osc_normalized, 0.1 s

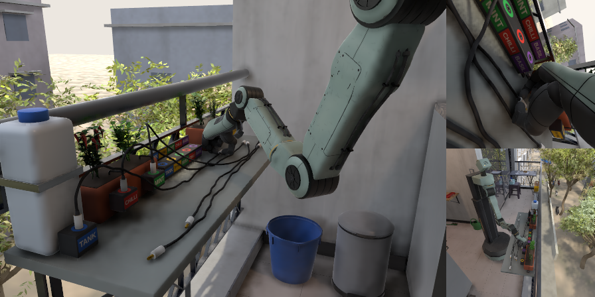R 690 -216 2, 20 -43 -88, 91 42 0, 0, tips 22 42 128, 24 70 130, 8 52 88, -13 48 78. Base. Camera -155 613 371, 68 -68 -28, -70 -71 0

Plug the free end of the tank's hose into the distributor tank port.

[0.000, 0.000, 0.000, 0.000, 0.000, 0.000, 1.00, 0.000, 0.000, 0.000, 0.000, 0.000, 0.000, 0.000, 0.005, -0.013, 0.000, 0.000, -0.013, 0.000, 0.000, 0.000]
